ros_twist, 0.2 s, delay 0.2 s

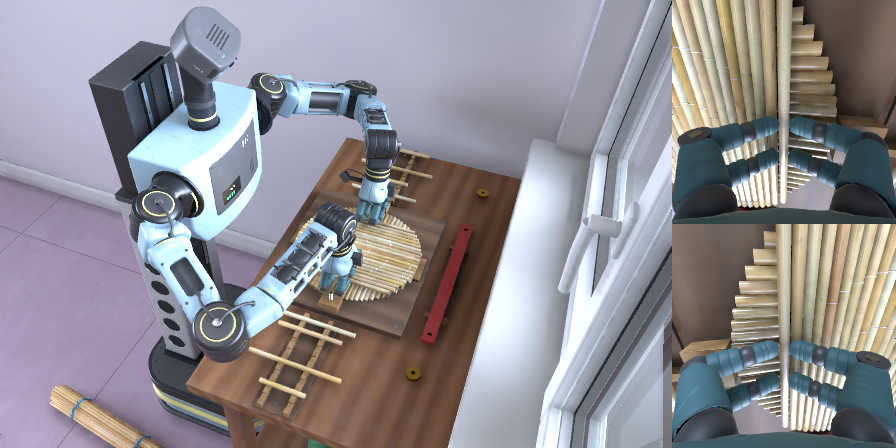R 402 -66 11, 0 18 -98, 0 98 18, 8, tips 19 -12 109, 19 12 109, -19 12 109, -19 -12 108. L 403 133 10, 0 -18 -98, 0 98 -18, 8, tips 19 12 109, 19 -12 109, -19 -12 109, -19 12 109. Base. Camera 711 -888 1048, -26 66 -70, 93 37 1

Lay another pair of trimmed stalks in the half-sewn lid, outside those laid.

right_twist: {linear: {x: 0.001, y: -0.010, z: 0.044}, angular: {x: 0.00, y: 0.00, z: 0.00}}
right_gripper: {position: 0.008}
right_thumb: {thumb_x: 0.000, thumb_y: 0.000, thumb_z: 0.000}
right_index: {index_x: 0.000, index_y: 0.000, index_z: 0.000}
right_middle: {middle_x: 0.000, middle_y: 0.000, middle_z: 0.000}
right_ring: {ring_x: 0.000, ring_y: 0.000, ring_z: 0.000}
left_twist: {linear: {x: -0.001, y: 0.008, z: 0.044}, angular: {x: 0.00, y: 0.00, z: 0.00}}
left_gripper: {position: 0.008}
left_thumb: {thumb_x: 0.000, thumb_y: 0.000, thumb_z: 0.000}
left_index: {index_x: 0.000, index_y: 0.000, index_z: 0.000}
left_middle: {middle_x: 0.000, middle_y: 0.000, middle_z: 0.000}
left_ring: {ring_x: 0.000, ring_y: 0.000, ring_z: 0.000}
cmd_vel: {linear: {x: 0.000, y: 0.000}, angular: {z: 0.00}}
